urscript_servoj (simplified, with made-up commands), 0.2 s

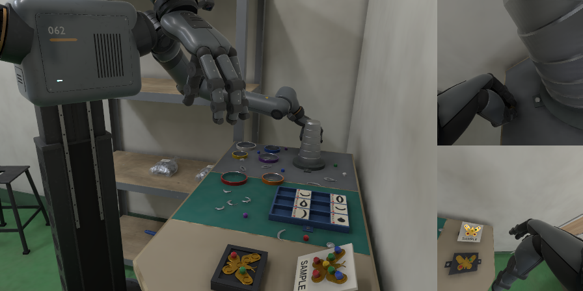R joints 88 44 -62 90 -117 86 -117, 586 17 333, 0 0 -100, 100 0 0, 96, tips 17 -13 122, 29 106 123, 6 107 125, -18 107 121. L joints -31 43 27 91 27 -50 36, 281 736 17, -4 7 -100, -59 -80 -3, 5, tips 16 -34 123, 24 -55 125, 6 -56 125, -13 -41 62. Torso joints 736. Base. Camera 972 -285 440, -73 60 -33, 63 77 1
right: servoj([1.5417, 0.7690, -1.0760, 1.5777, -2.0392, 1.4943, -2.0389])
right: rq_move(0)
right: set_thumb([0.017, -0.013, 0.122])
right: set_index([0.029, 0.106, 0.123])
right: set_middle([0.006, 0.107, 0.125])
right: set_ring([-0.018, 0.107, 0.121])
left: servoj([-0.5430, 0.7479, 0.4671, 1.5956, 0.4642, -0.8693, 0.6204])
left: rq_move(242)
left: set_thumb([0.016, -0.034, 0.123])
left: set_index([0.024, -0.055, 0.125])
left: set_middle([0.006, -0.056, 0.125])
left: set_ring([-0.013, -0.041, 0.062])
set_torso([0.736])
set_base([0.000, 0.000, 0.0000])

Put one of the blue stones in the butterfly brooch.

right: servoj([1.5410, 0.7699, -1.0762, 1.5793, -2.0396, 1.4940, -2.0381])
left: servoj([-0.5588, 0.7597, 0.4650, 1.6071, 0.4716, -0.8694, 0.6344])
left: rq_move(226)
left: set_thumb([0.016, -0.031, 0.123])
left: set_index([0.024, -0.059, 0.125])
left: set_middle([0.006, -0.059, 0.125])
set_base([0.000, 0.000, -0.0004])
